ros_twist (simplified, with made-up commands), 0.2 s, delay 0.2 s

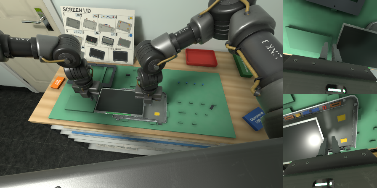R 419 -79 58, 0 -1 -100, -23 -97 1, 14. L 480 183 59, 0 1 -100, -23 -97 -1, 14. Base. Head -7 58. Camera 119 -8 627, 53 -7 -85, -13 -99 0

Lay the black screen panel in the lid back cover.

right_twist: {linear: {x: -0.019, y: -0.151, z: -0.032}, angular: {x: 0.00, y: 0.00, z: 0.00}}
right_gripper: {position: 0.015}
left_twist: {linear: {x: -0.017, y: -0.152, z: -0.034}, angular: {x: 0.00, y: 0.00, z: 0.00}}
left_gripper: {position: 0.015}
cmd_vel: {linear: {x: 0.000, y: 0.000}, angular: {z: 0.00}}
head: {pan: 0.00, tilt: 0.00}
